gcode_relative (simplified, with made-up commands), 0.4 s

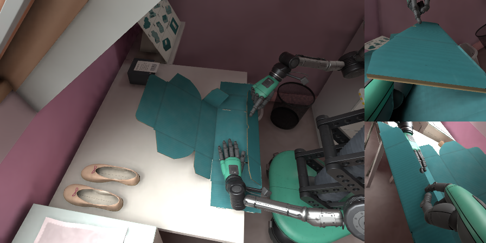R 408 -116 755, 8 8 -99, 69 71 11, 0, tips 33 78 95, 30 114 120, 5 40 64, -10 38 59, -22 38 54. L 496 135 645, 7 -42 -91, -12 90 -42, 31, tips 54 -104 74, 27 -145 95, 4 -155 100, -19 -146 95, -40 -123 85. Base. Camera 595 624 1539, 13 -61 -78, -98 -18 -2

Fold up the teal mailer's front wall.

T1 G91 G1 X-60.8 Y-53.5 Z6.8 A0.5 B-0.4 C1.8 S0.0
T1 M100 (index) -0.9 1.4 -0.8
T2 G91 G1 X0.0 Y0.0 Z0.0 A0.0 B0.0 C0.0 S16.1
T2 M100 (thumb) 4.2 2.0 1.1
T2 M100 (index) -0.6 1.2 0.7
T2 M100 (middle) -0.7 1.4 0.6
T2 M100 (ring) 1.7 -0.3 0.7
T2 M100 (little) 0.1 1.5 0.4
